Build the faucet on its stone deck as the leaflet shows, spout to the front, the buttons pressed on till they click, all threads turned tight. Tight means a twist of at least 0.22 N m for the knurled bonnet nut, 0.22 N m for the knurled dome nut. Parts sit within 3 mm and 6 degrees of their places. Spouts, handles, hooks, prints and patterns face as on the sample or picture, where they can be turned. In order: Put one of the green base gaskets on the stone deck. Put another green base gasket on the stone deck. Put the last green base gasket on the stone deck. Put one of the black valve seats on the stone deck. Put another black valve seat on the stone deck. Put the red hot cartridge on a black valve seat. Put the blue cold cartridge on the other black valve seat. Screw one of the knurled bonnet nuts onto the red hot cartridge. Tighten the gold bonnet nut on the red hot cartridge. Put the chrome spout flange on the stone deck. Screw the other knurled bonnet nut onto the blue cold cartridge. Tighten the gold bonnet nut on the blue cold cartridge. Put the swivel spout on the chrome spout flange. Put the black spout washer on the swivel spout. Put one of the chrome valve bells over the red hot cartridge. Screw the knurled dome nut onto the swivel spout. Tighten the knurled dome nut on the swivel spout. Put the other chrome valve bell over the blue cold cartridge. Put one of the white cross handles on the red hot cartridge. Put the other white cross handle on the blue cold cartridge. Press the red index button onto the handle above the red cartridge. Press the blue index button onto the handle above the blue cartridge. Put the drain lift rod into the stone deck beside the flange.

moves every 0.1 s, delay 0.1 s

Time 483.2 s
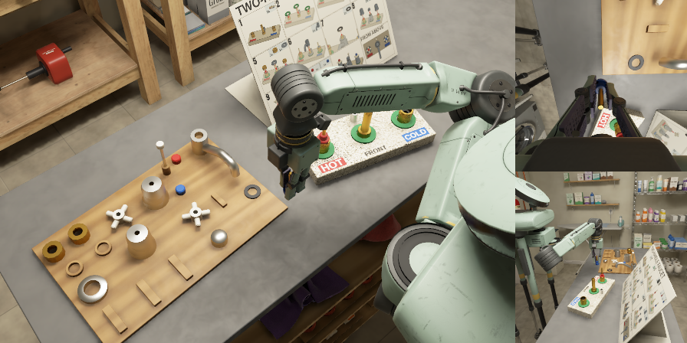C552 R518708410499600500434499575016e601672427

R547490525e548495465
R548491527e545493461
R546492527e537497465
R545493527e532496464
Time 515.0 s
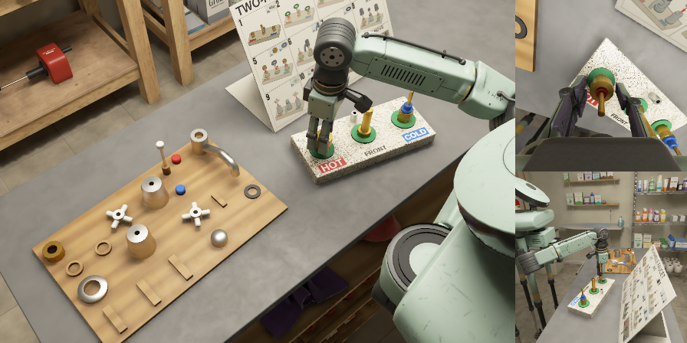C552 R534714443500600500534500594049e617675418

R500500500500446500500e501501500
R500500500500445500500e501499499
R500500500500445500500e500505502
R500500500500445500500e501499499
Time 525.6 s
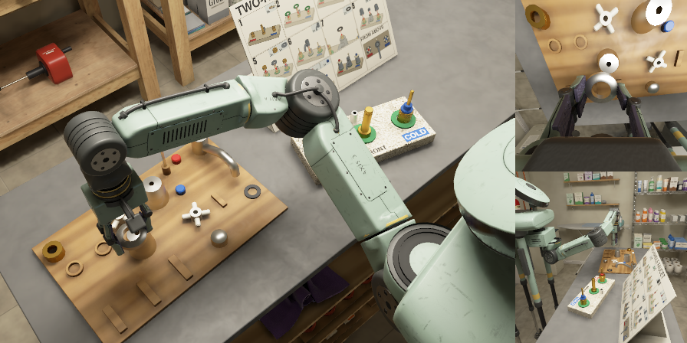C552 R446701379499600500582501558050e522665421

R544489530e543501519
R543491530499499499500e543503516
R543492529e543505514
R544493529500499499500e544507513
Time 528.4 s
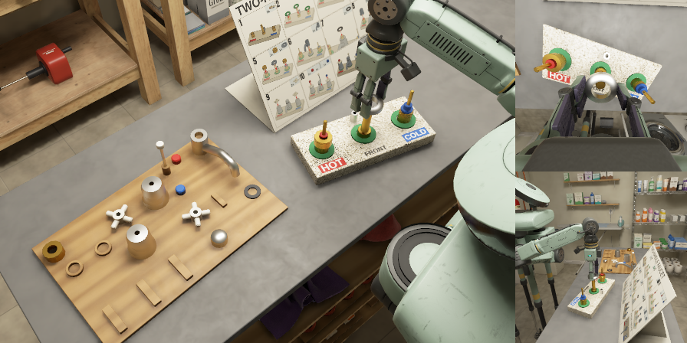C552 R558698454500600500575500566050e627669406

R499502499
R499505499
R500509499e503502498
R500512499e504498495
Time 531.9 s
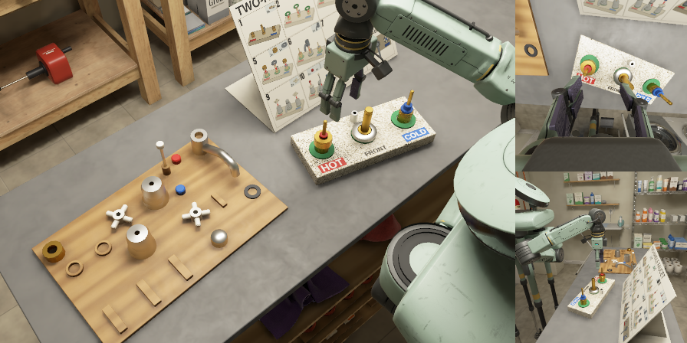C552 R539690445500600500571500570060e616664414

R449501477499497500500e464492518
R449503477500497500500e463489514
R450504477500496501500e462490513
R449505477500496501500e460491512
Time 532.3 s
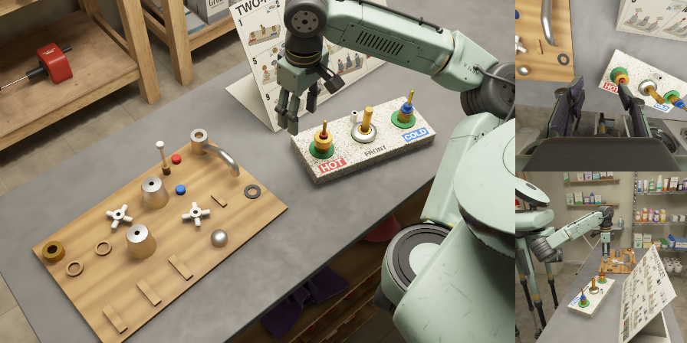C552 R517690436501600500568499573057e600661422

R449506477500497501500e458491510
R448508477500497501500e456492508
R450508478500496501500e453503511
R450509477500496501500e448510512
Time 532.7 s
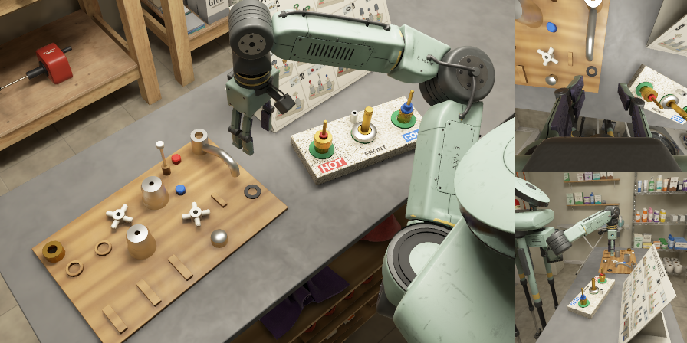C552 R496693426501600500564499577057e582657426

R450510477499496501500
R450510478500497501500
R450511477500497501500
R449512477500496501500e451500493
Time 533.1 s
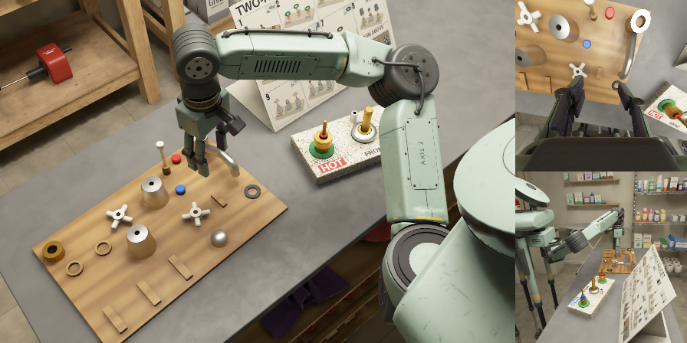C552 R474697416501600500560500580057e560660430

R449512478500496501500e451501490
R451512479501496501500e452503488
R451513478500497501500e452505486
R450513478500497501500
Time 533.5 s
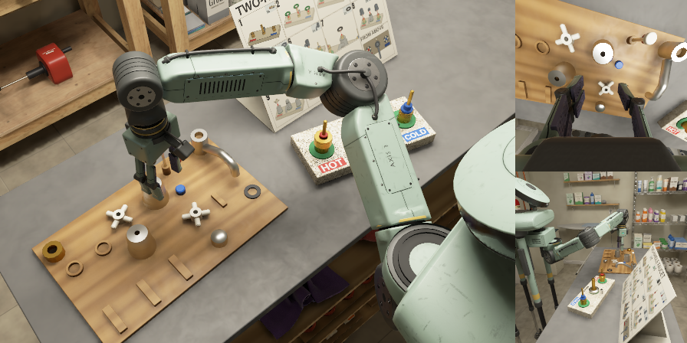C552 R450703405501600500554500584057e533661424

R450514478500496501500
R451515479500496501500
R451515479501496501500e455511473
R450515478501496501500e454511468
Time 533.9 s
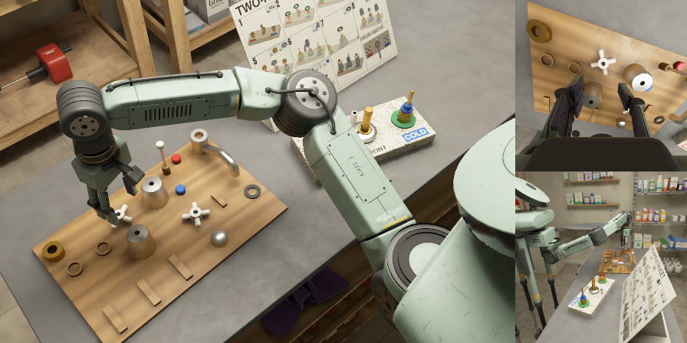C552 R429708395501600499550500587057e512666414

R451515479500497501500e457514466
R453516481500497501500e459515462
R455517481500497501500e461515458
R465515485501497501500
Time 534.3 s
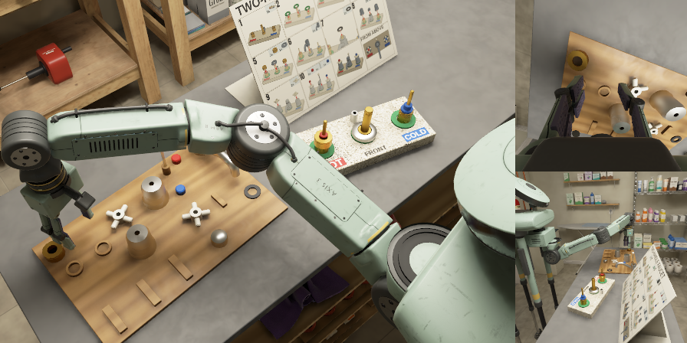C552 R411714387501600499546500589057e497671402

R478511491
R489506498
R496502501
hold
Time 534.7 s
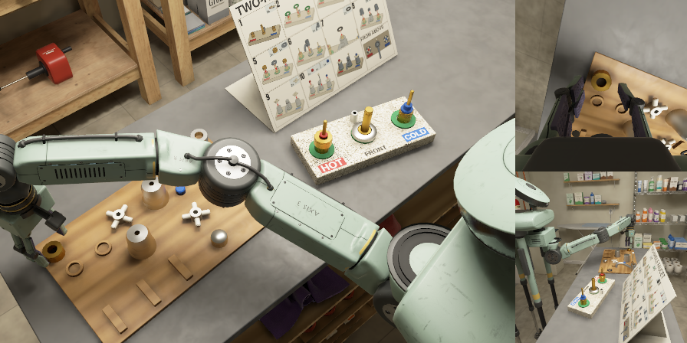C552 R400719382501600500544500590057e488675390

hold
R500506501
R500512501
R500515501
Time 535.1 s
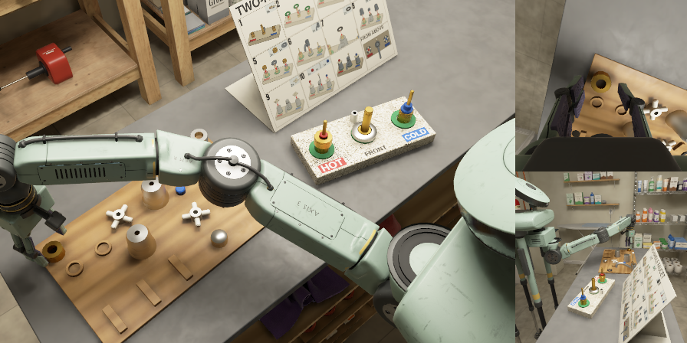C552 R400720382500600500544500590057e488676390

R499513500500500500472
R500509500
R500505500
hold
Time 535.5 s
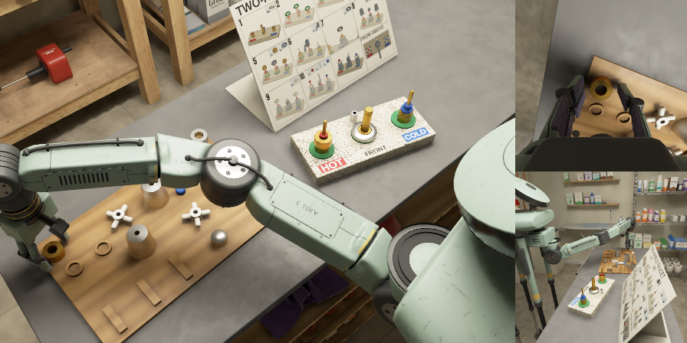C552 R400725382500600500544500590053e488678392

hold
hold
R502490501500499500500
R507480503500497500500
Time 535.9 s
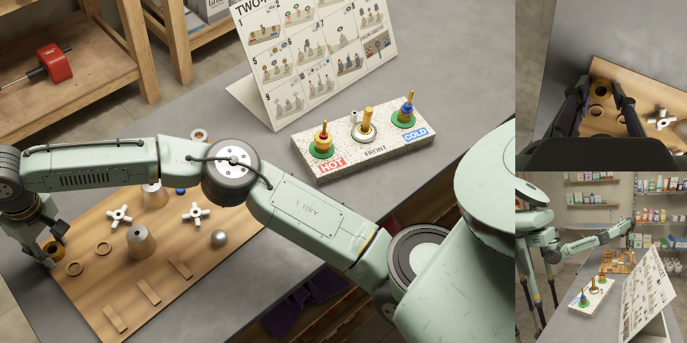C552 R400725382500600500544500590037e488678392

R519472509500492500500e518482517
R530472514499486500500e527480529
R539473519499482500490e535481537
R543477519499481499500e538485536
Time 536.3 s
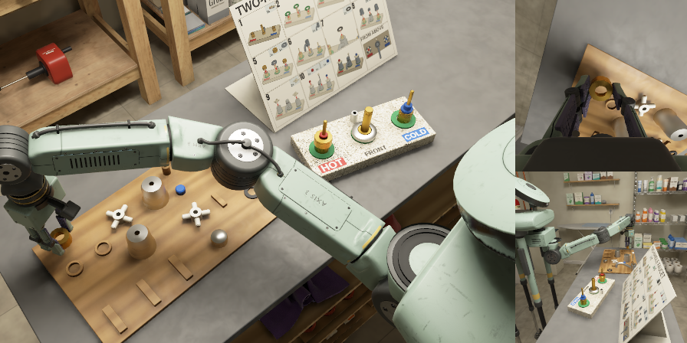C552 R407716386500600501533500594037e495672399

R546480521500481499500
R547483521500481499500
R547484521500480499500
R547485521499481499500e541492525
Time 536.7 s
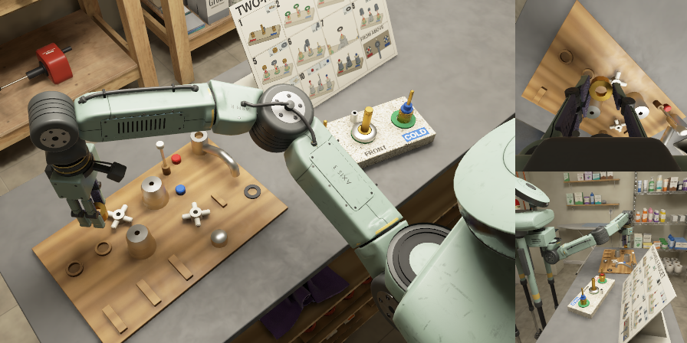C552 R426707394499600501506499600037e512667414

R547486521499481499500e543494523
R547488521500481499500e542498521
R548489521500480499500e543502520
R547489522500480499500e542502517
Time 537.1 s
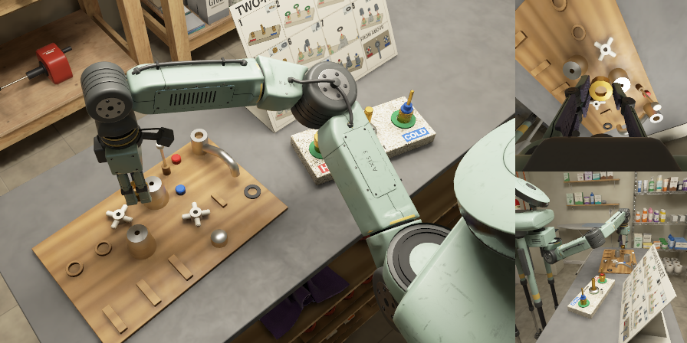C552 R448700404499600501475499597037e535665427

R548489522499480499500e543504515
R548490521499481499500e542506513
R549491522500481499500e543508511
R547491522500481499500e544501506
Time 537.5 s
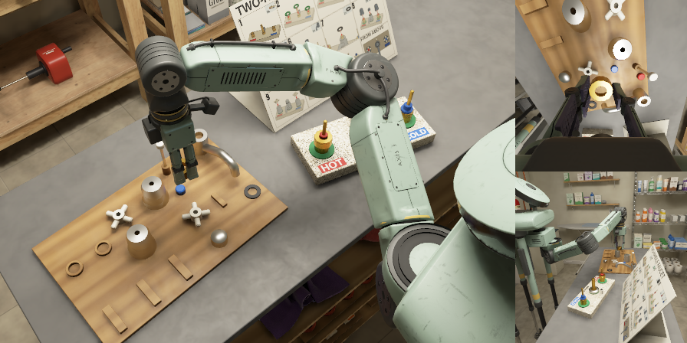C552 R468696413499600500448499586037e554667432

R547491522500481499500e547496501
R548491521500481499500e546499500
R549492522500481499500e548498496
R548493522499480499500e551492490
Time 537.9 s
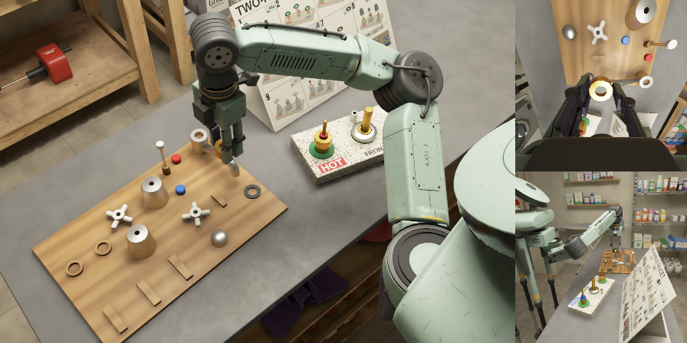C552 R486693421499600501429499571037e569667433

R549493522500480499500e549495488
R548493522500481500500e546498487
R548495522500481500500e544498485
R548495522500481499500e542495481
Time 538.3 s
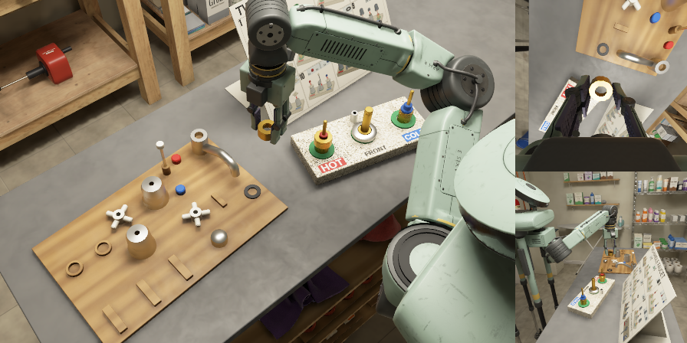C552 R507690431499600500412499548037e590665428

R548495522500481499500e538500482
R548495522500481499500e536501481
R547496522500481500500e535498478
R548496521500481500500e532497477
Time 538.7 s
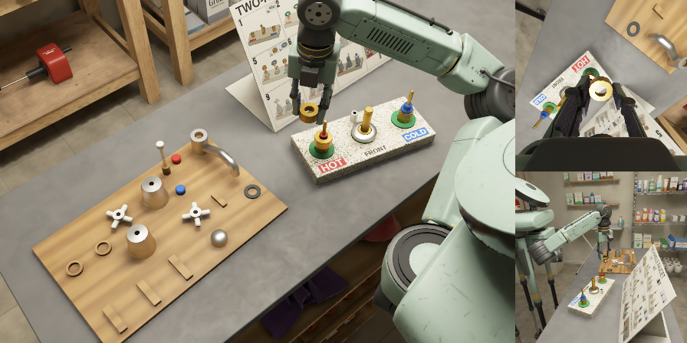C552 R530688441500600500402500518037e611665418

R548497521500481499500e528499478
R549499522500480499500e526501479
R547500522500480500500e522502481
R548500522500480500500e521502481
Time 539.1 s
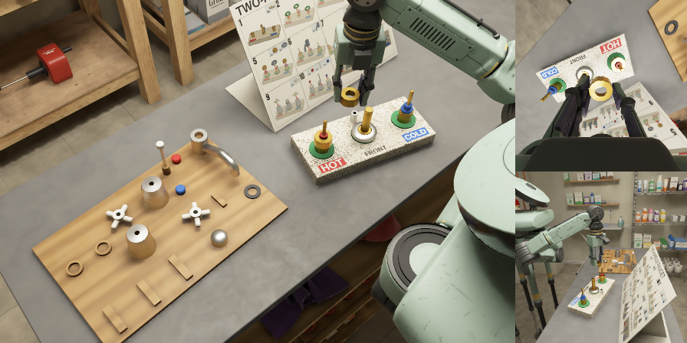C552 R548687449500600500400500493037e620665411

R548502522501481499500e518500481
R547504522501481499500e516503484
R544507520501482500500e514510490
R542511519500482500500e513509490
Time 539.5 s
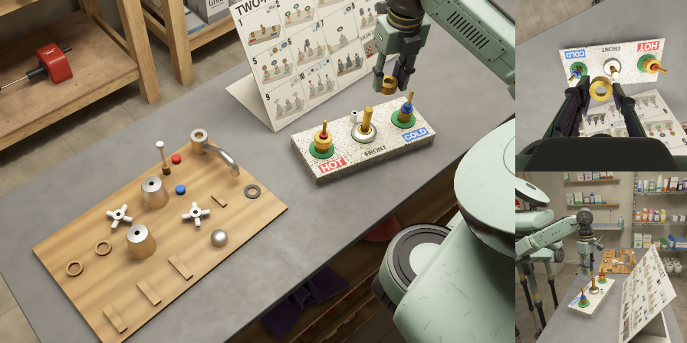C552 R568688458500600500406500466037e628666403

R530514513500487499500e510502489
R517514508501493499500e507501492
R506509503e504502496
R501504501500499500500e501501499
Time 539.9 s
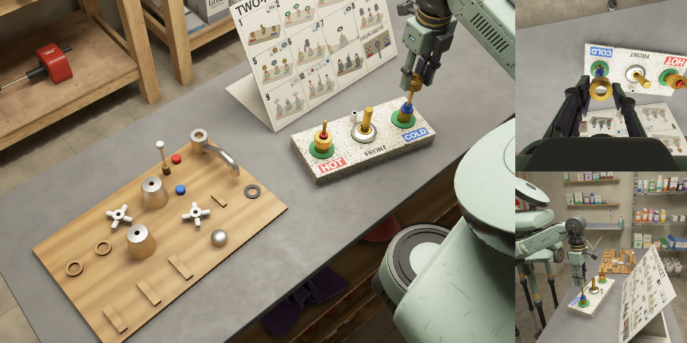C552 R582694465500600500414500448037e633669399

hold
hold
R500504500
R500510500
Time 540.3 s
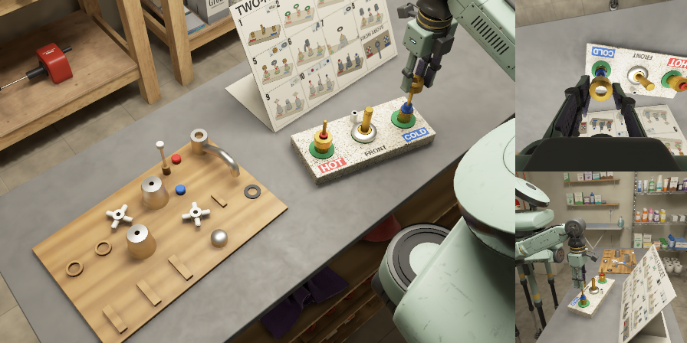C552 R582694465500600500415500448037e633669399

R500516500
R500519500
R500524500e506511498
R500526500e506511497
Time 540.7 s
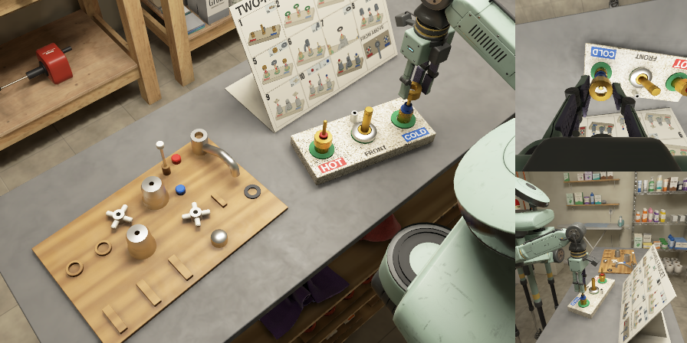C552 R582700465500600500415500448037e634673399

R500522499e505510498
R500517500
R501513500
R500512500
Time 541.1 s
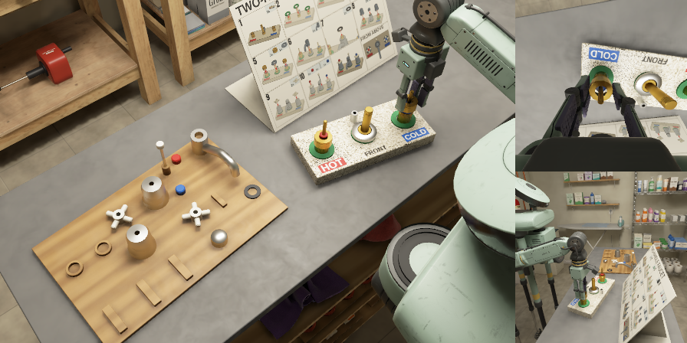C552 R582709465500600500415500448037e636677399

R500506500
hold
hold
R500503500500510500500
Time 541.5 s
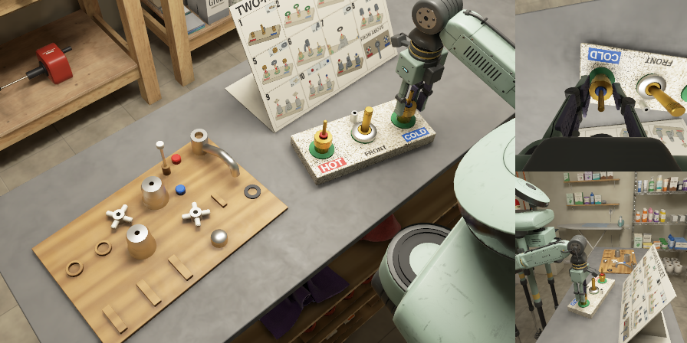C552 R582712465500600500415500448037e637679399

R500503500500523500500e500493496
R500503500500538500500
R500503500500549500500e499486494
R500503500500554500500
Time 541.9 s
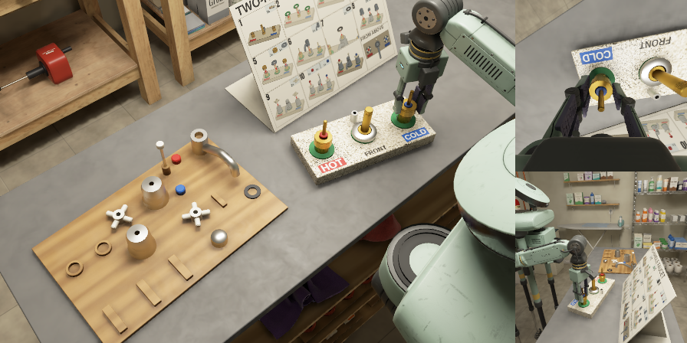C552 R582712465500600500401500485037e637676397

R500503500500556500500e498482492
R500503500500555500500
R501503500500556500500e499494497
R501503500500555500500
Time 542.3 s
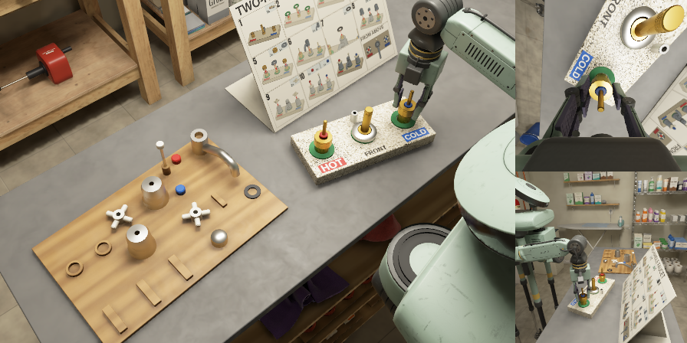C552 R582712465500600501427500569037e636669394

R501503500499555500500e500500500
R501503500499555500500e501501500
R501503499500556500500
R500503499500556500500e501502500
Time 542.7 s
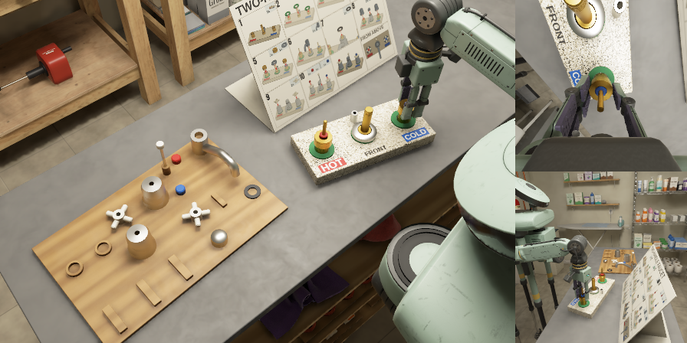C552 R582712465500600500488500599037e636669394

R500503499500556500500
R500503499500555500500e502506501
R500502499500556500500
R500502499500555500500e501504501
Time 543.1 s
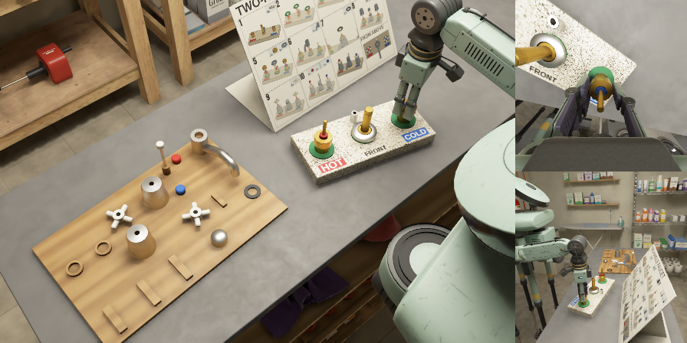C552 R582712465500600500564500577037e636669394

R500502499500555500500
R500502499500557500500e501501499
R500502499500557500500e501501499
R500502499500555500500
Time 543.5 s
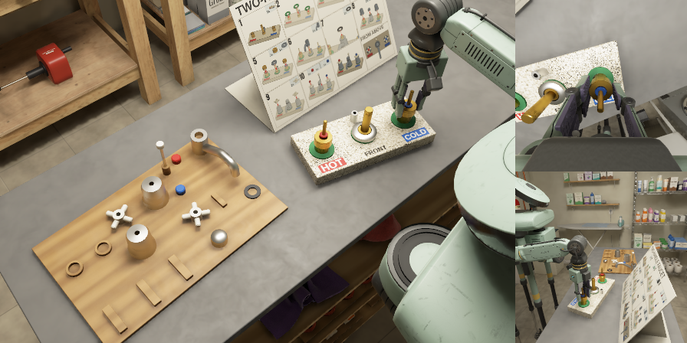C552 R582712465500600500600500506037e636669394

R500502499500555500500e501501500
R499502499500556500500
R499502499500556500500e501503501
R499502499500556500500
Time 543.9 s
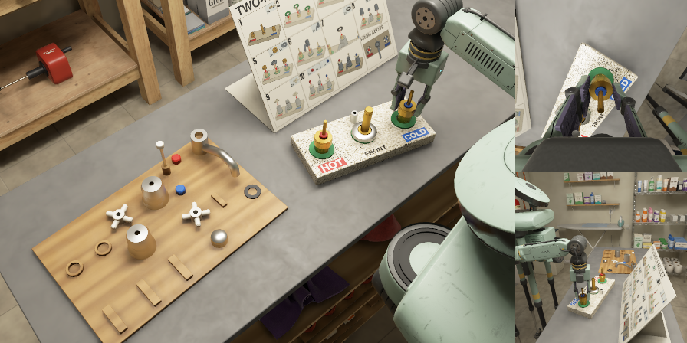C552 R582712465500600500574500433037e636668394

R499502500500556500500e501505501
R499502500500555500500
R499502500500556501500e500499499
R499502500500556500500e501500499
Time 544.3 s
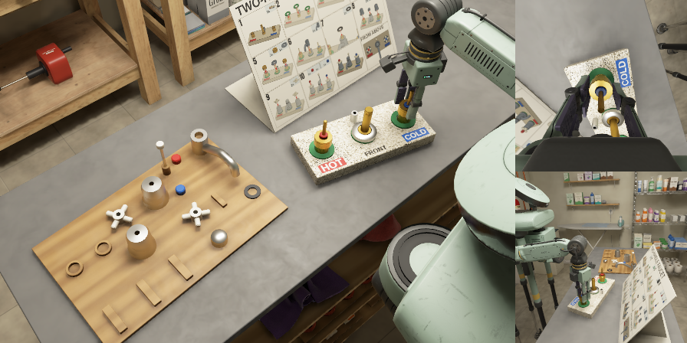C552 R582713465500600500503500400037e636669394

R500502500500552500500
R500502500500533500500
hold
hold
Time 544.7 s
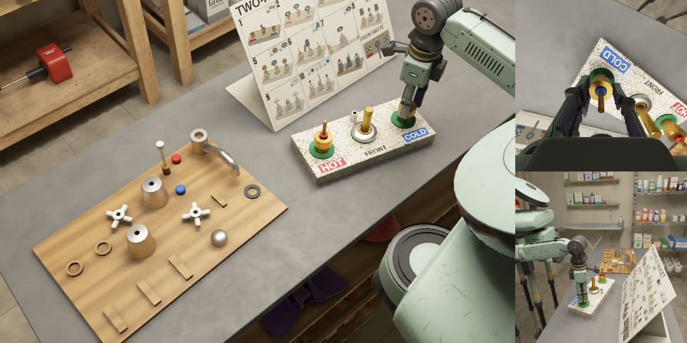C552 R582713465500600500447500415037e635667394

hold
R500502500500493500511
R500502500500483500500
R500501500500468500500
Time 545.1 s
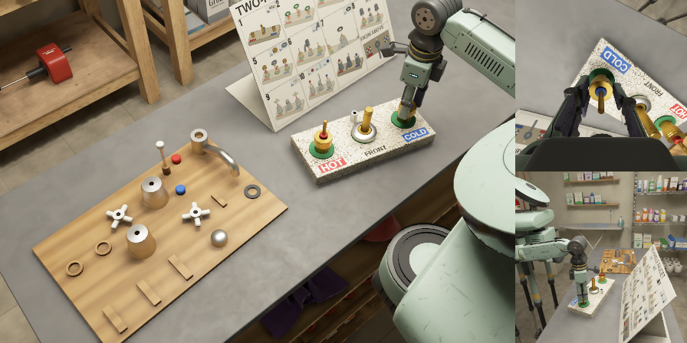C552 R582713465500600500453500412042e636668394

R500500500500455500500e502514506
R500500500500449500500
R500500500500448500500e501511505
R500500500500447500500e500500500
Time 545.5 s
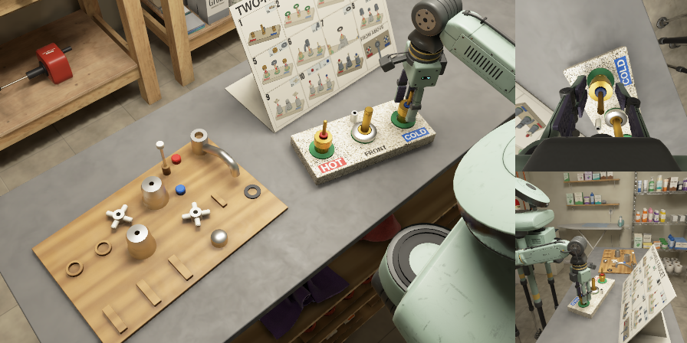C552 R582713465500600500525500403048e637675396

R499500500500447500500e500500501
R500500500500448500500e500499500
R500500500500447500500e500499500
R500500500500448500500e500504502
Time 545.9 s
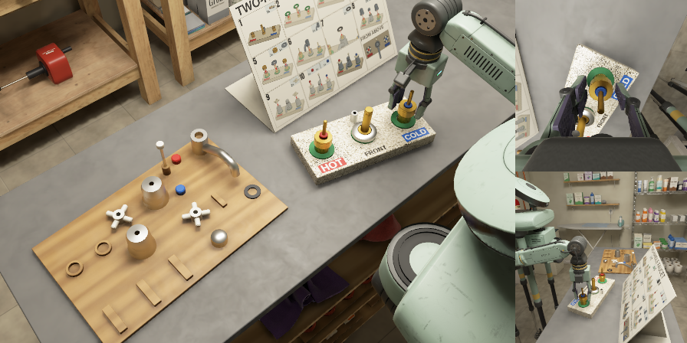C552 R582713465500600500580500440048e637674396

R499500500500447500500e499498500
R500501500500448500500e499499500
R500500500500447500500e500502501
R500500500500447500500e500499500
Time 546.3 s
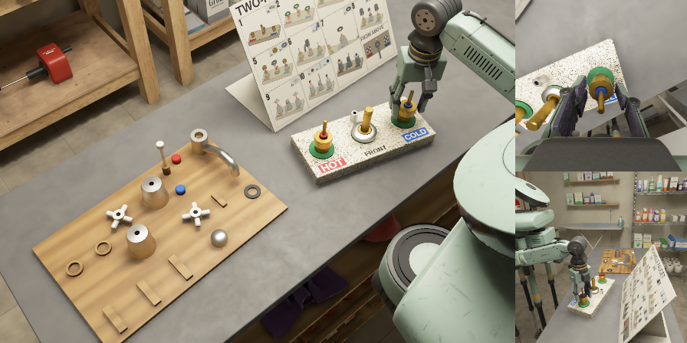C552 R582713464500600500599500513048e637674396

R500500500500446500500e500501501
R500500500500448500500e499496499
R500500501500448500500e499498500
R500500500500448500500e500502501
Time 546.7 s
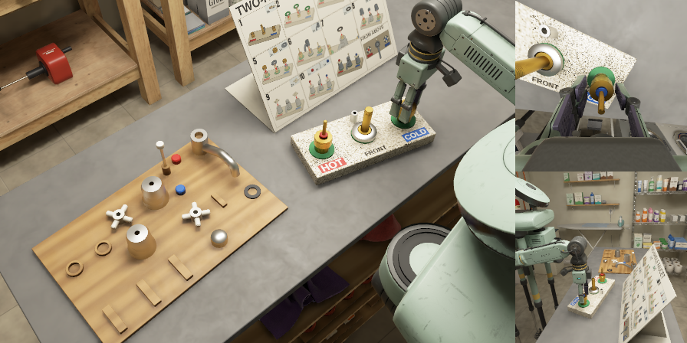C552 R582713465500600500561500579048e637674396

R500500500500448500500e500499499
R500500500500448500500e500500500
R500500500500448500500e500500500
R500500500500448500500e500500500
